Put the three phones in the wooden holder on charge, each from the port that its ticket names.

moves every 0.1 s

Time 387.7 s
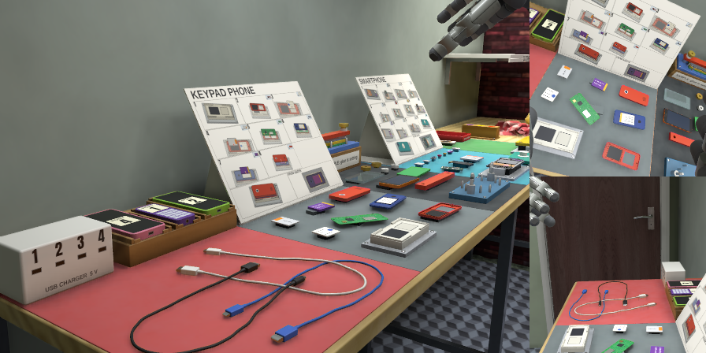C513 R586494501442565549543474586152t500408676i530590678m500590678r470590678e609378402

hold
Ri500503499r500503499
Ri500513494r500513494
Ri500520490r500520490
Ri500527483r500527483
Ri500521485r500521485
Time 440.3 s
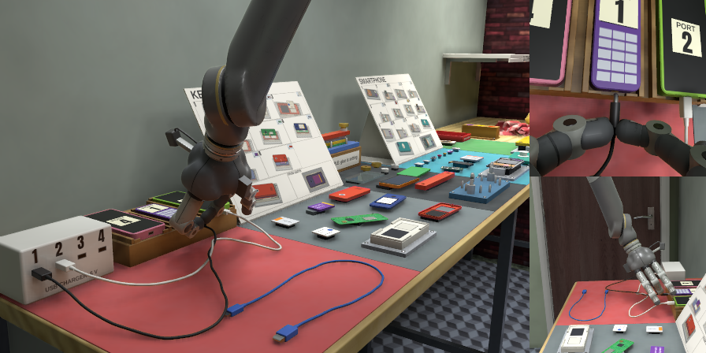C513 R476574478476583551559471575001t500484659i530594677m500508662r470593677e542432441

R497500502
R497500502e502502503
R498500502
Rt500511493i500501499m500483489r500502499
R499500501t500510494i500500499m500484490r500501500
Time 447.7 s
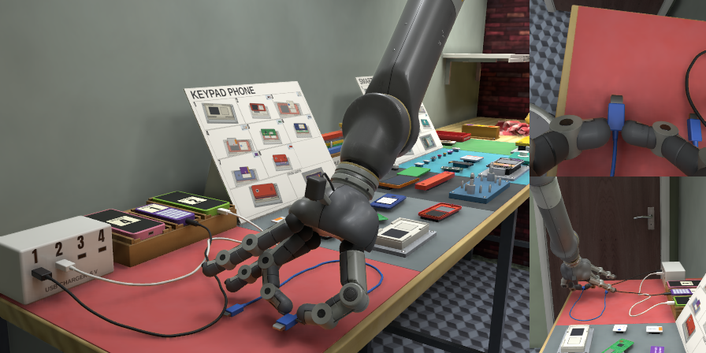C513 R511579403455578457422490562009t500481658i530620661m500514660r470617663e589445469

R485466509500506499500i500499501r500497502
R471473517499512499500t500504498i500498501m500494497r500497502
R464484520498520499500i500498502m500493497r500497502
R463492521498528499500t500505497m500492496r500497502
R466497519499532500500i500496503
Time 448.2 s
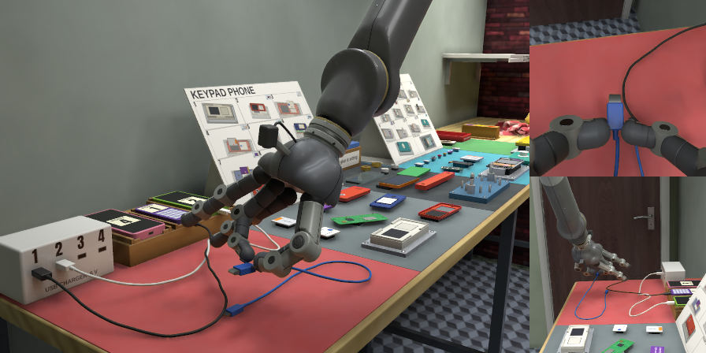C513 R496566412446579470444493582008t500481658i530618663m500513660r470613666e583432463

R468499517499533500500t500506497i500498502m500491495
R470500516499534499500t500507497i500498501m500490495r500499501
R471500516499535499500i500498501m500489494r500499501
R470501515500535500500t500507496m500488494r500498501
R470502516500535500500t500508496i500496503m500487493r500498502
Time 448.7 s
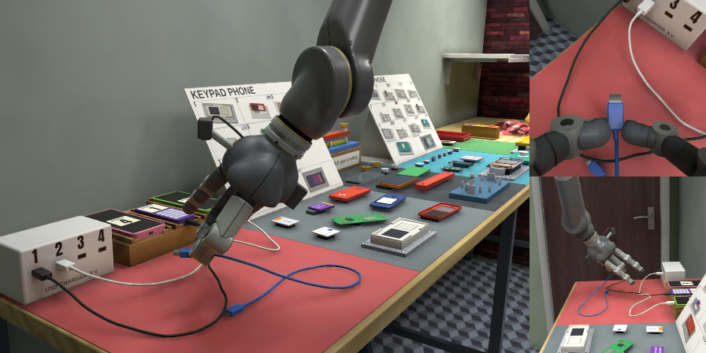C513 R479566422439579505504496600008t500482658i530614666m500513661r470611667e562428454

R468502518499534500500i500495503r500498502
R465503519499533500500t500509495i500495503m500486492r500498502e460509477
R463505520500529500500
R462508520500523500500t500510494i500498501m500484491r500499500
R469513518500514500500i500498502
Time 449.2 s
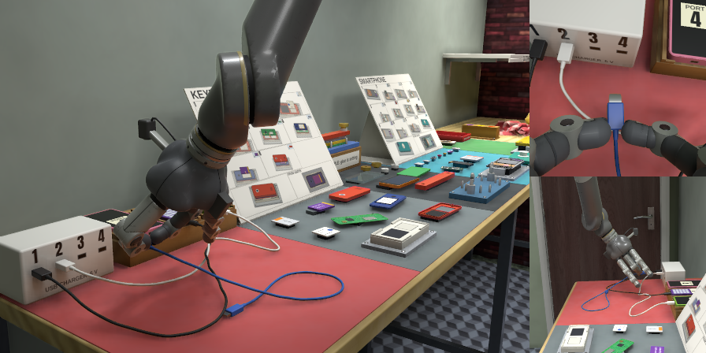C513 R460568433450579535556499583008t500482658i530608669m500513661r470609669e542433442

R478517515501506500500t500511494i500497502m500483490r500499500
R486515511m500482489r500497502
R490509508
R494503504500500501500t500512493i500497501m500481488r500495503
Rt500510494i500494503m500484490r500494503
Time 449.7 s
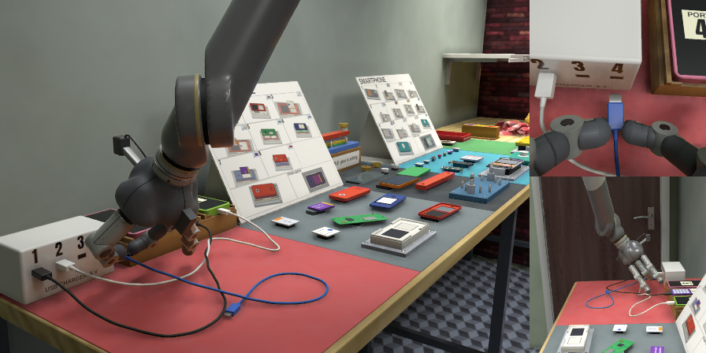C513 R452574439452579538561499579008t500482658i530604672m500513661r470605671e537440441

Rt500508495i500492504m500488493r500494503
Ri500493504r500494503
Rr500494503
R497500502501501500500e499502500
R494499503502502499500e496503498
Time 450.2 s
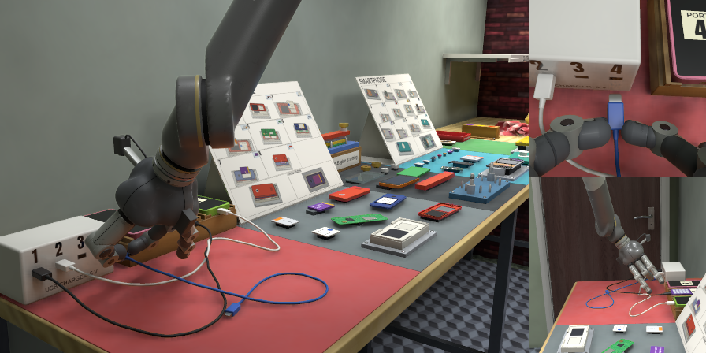C513 R452574439452579539561498579008t500482658i530596676m500513661r470596676e537441441

R493499503e495502496
R494500503
R496500504501501500500
R497500503
R497500502500500500500
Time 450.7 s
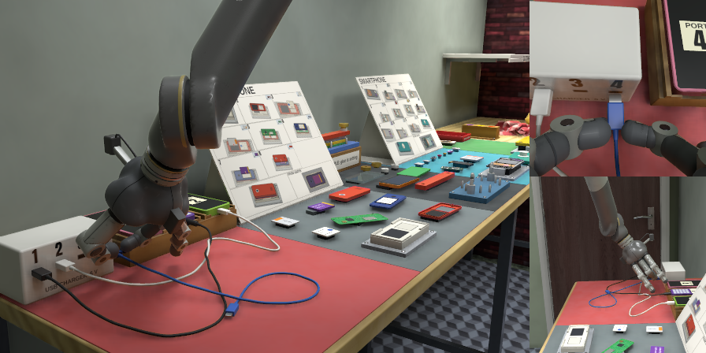C513 R449574441454578541563496578008t500482658i530595676m500513661r470595676e535441439

R497500502
R498500503
R498500502
R498499502i500499500m500486492r500499500
Rt500510494m500484490
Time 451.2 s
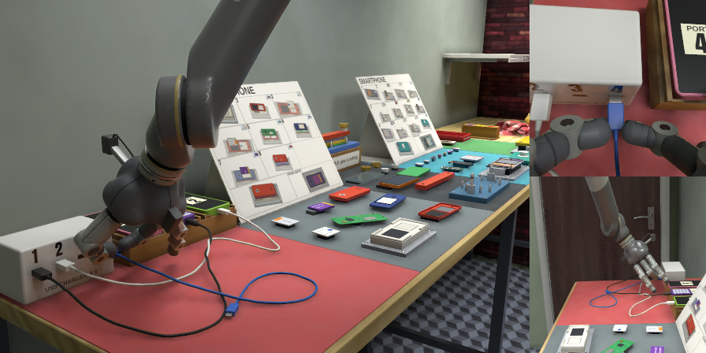C513 R448574442454579541563496578008t500482658i530595676m500513661r470595676e535442440

Rt500512493m500481489
Rt500513492m500479487
Rt500515490m500476484
R498500502t500516490m500475483
R498500503
R497499503
R496499502
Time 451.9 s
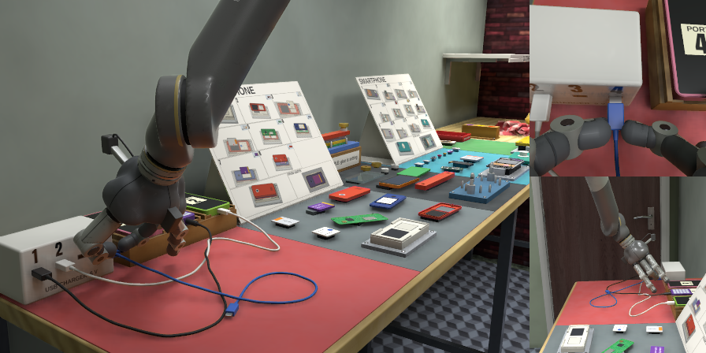C513 R448574442454579541563497578008t500482658i530594676m500513661r470594676e535442440

R496500503
R496500505
R495499505
R494499504
R494500504
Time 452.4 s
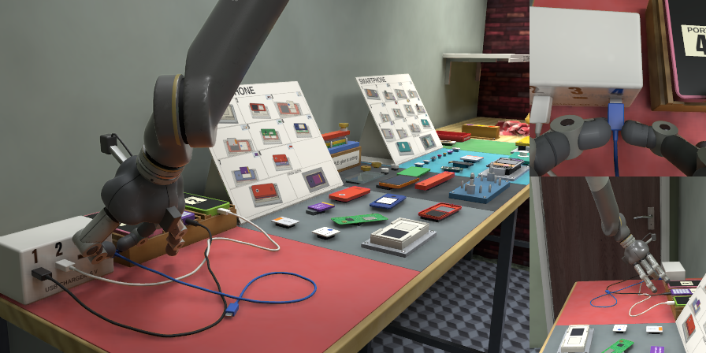C513 R447574442454579541563497578008t500482658i530594676m500513660r470594676e534442439

R495500505
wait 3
Rt500509495m500487493
R500500501t500499500m500499500
Rt500498500m500501500
Rt500497500m500503500
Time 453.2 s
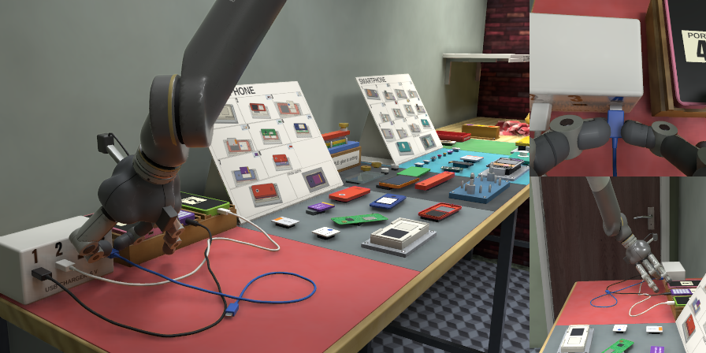C513 R446574443454579541563497578008t500481658i530594676m500513661r470594676e534442439

Rt500496500m500505500
R501500499t500498500i500514492m500505500r500514493
R504500497498499498500i500520489r500517491
R507501495496499495500i500520488r500517490
R509502494495499494500t500501500i500517489r500516489
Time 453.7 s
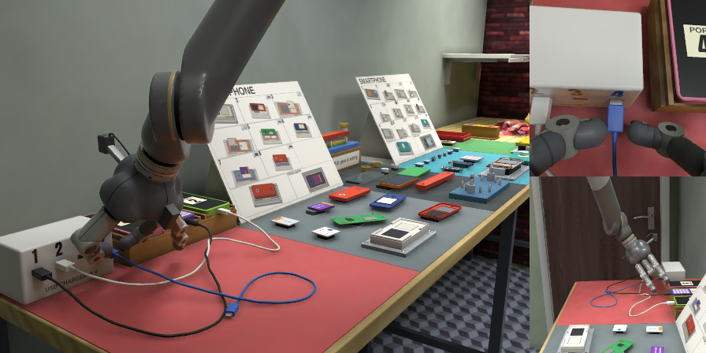C513 R447574442455580539562497578016t500478658i530610668m500518661r470608669e535441439

R508502494495499495500t500506500i500512490m500495500r500515489
R505503497495499496500
R502504499496499497500m500494500
R499503500t500501499i500502499m500497498r500501499
R498501501t500505497i500498502m500491495r500498502
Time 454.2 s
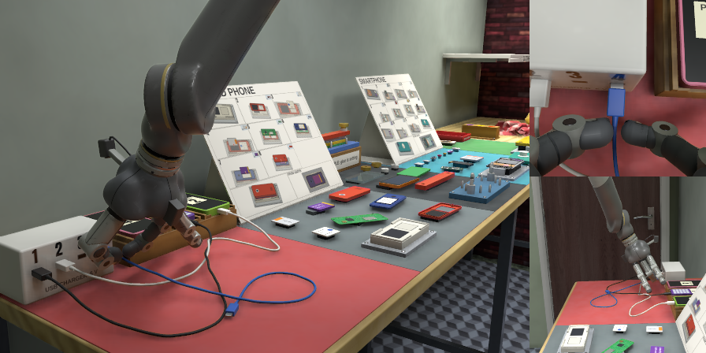C513 R450576440461586532560498580006t500484658i530625656m500513660r470624657e535439439

R497500502t500500499i500500501m500497499r500500499
R497500503t500503498i500495504m500493497r500498502
R496499504t500500502i500502499m500504503r500502498
R495499505
R493499506m500505502
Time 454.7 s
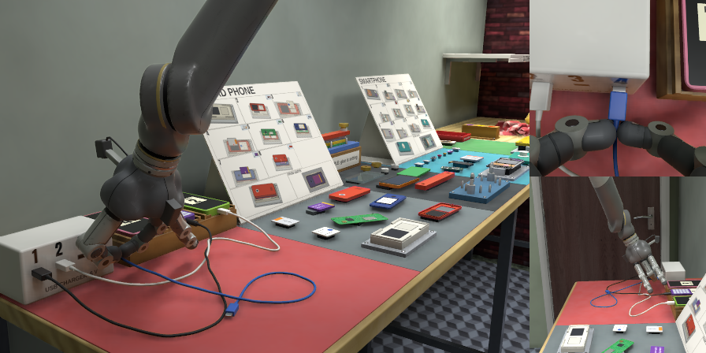C513 R449576440461587531560498580000t500486656i530623658m500510659r470622659e535440438

R492499508t500499503m500503501
R491499509
R491499511t500497504m500502502
R493500509m500502502
Rt500495505
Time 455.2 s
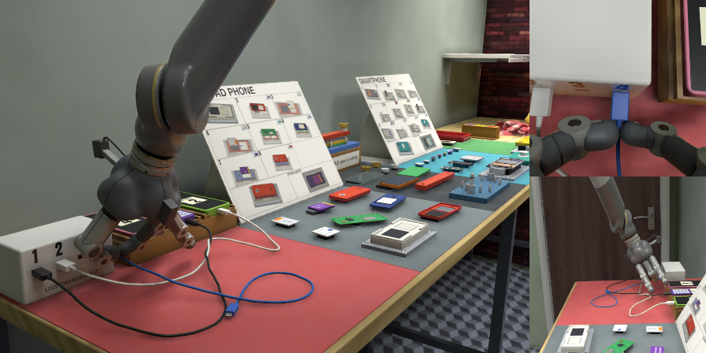C513 R448576441461587531560499580000t500488656i530624657m500512660r470623659e534440438

hold
Rt500494505
R493499508t500489506m500507502
R496499505t500485506m500510502
R499500501t500484506m500511502e501501502
R499501500t500485505m500506500
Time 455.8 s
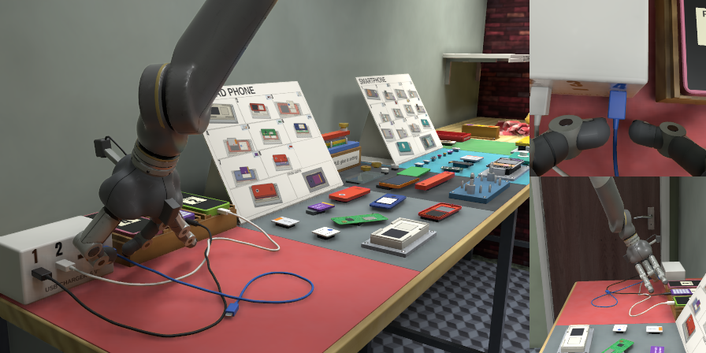C513 R448576441461586532560498580016t500481658i530624657m500520661r470623659e535440439

R499500500t500490503m500500499
R505495497t500502498m500497499
R511489494500498500500t500506497
R519489491501489500500
R524490489501479500500t500502499m500501500
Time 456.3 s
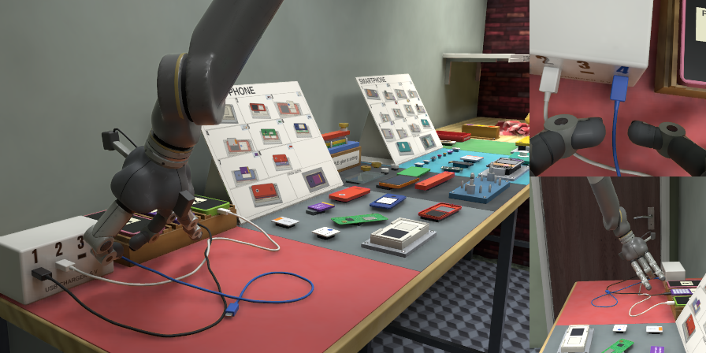C513 R452573438459586529554498584019t500477659i530624657m500519660r470623659e538435440

R525493489501472501500e532491524
R522496491502467501500
R520499493501464502500
R518499494501464502500
R517499495500465502500
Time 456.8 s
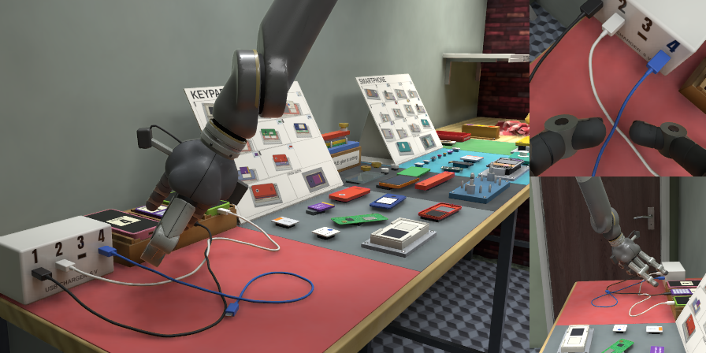C513 R464570432446584499490494599020t500477658i530625657m500520660r470623659e555432451

R515499495500464502500
R514500495500464502500
R514500495500465502500
R515500495499465502500
R516501495499464502500
